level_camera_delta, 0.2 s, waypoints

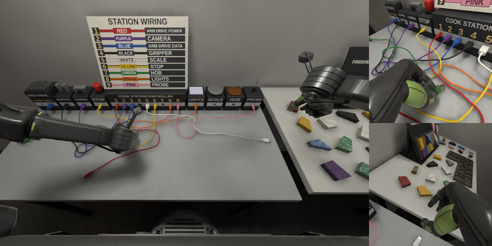R 423 391 380, -3 94 34, 100 0 8, 16, tips 15 25 124, 15 68 125, 6 44 74, -10 40 66, -21 39 59. L -236 552 375, 22 90 37, 87 -1 -49, 0, tips 15 -35 124, 17 -55 126, 6 -43 74, -10 -41 65, -21 -39 59. Base. Head 0 51. Camera 1416, 0 78 62, 100 0 0

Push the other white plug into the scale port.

R501500500500500500499t499500500i499500500m500501499r500500500l500500500 L502502499t500498500i500499501m500500500r500500500l500500501 B500500500 E501500
